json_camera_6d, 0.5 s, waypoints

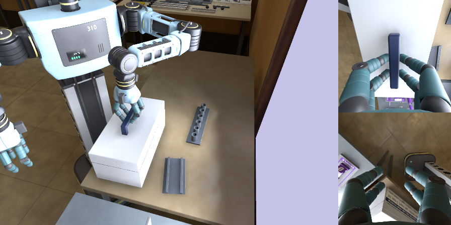R -436 136 668, 0 75 67, -55 -56 62, 41, tips 19 -29 131, 19 29 131, -19 29 131, -19 -29 131. L -141 12 815, -3 75 66, 97 18 -17, 13, tips 18 14 130, 19 -15 130, -19 -15 131, -19 14 131. Base. Camera 735, 0 -75 -66
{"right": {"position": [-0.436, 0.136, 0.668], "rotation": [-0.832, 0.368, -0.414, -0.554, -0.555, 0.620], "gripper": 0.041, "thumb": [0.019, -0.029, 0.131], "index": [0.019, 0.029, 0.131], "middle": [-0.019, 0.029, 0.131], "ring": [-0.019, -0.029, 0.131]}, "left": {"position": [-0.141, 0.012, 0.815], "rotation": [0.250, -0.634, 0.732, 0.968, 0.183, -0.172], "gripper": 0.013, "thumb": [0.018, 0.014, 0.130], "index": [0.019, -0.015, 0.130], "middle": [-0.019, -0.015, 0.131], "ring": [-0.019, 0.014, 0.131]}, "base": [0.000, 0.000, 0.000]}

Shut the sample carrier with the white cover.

{"right": {"position": [-0.436, 0.136, 0.668], "rotation": [-0.833, 0.367, -0.415, -0.554, -0.555, 0.620], "gripper": 0.041, "thumb": [0.019, -0.029, 0.131], "index": [0.019, 0.029, 0.131], "middle": [-0.019, 0.029, 0.131], "ring": [-0.019, -0.029, 0.131]}, "left": {"position": [-0.141, 0.012, 0.817], "rotation": [0.250, -0.633, 0.732, 0.968, 0.183, -0.172], "gripper": 0.014, "thumb": [0.018, 0.016, 0.130], "index": [0.019, -0.017, 0.131], "middle": [-0.019, -0.017, 0.132], "ring": [-0.019, 0.016, 0.131]}, "base": [0.000, 0.000, 0.000]}
